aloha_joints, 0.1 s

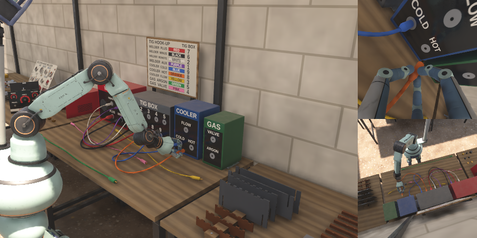R joints 38 45 105 -48 -43 84, 572 -320 76, 85 -7 -52, 19 -88 43, 12, tips 0 -16 144, 8 4 142, -15 8 145. Torso joints 276. Base. Camera -529 -1393 782, 68 66 -33, 70 -71 1
[0.657, 0.781, 1.836, -0.830, -0.752, 1.471, 0.09, 0.000, -0.016, 0.144, 0.008, 0.004, 0.142, -0.015, 0.008, 0.145, 0.276, 0.000, 0.000, 0.000]

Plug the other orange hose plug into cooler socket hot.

[0.621, 0.820, 1.720, -0.936, -0.676, 1.573, 0.00, -0.001, -0.001, 0.137, 0.007, 0.003, 0.142, -0.001, -0.009, 0.133, 0.276, 0.000, 0.000, 0.000]
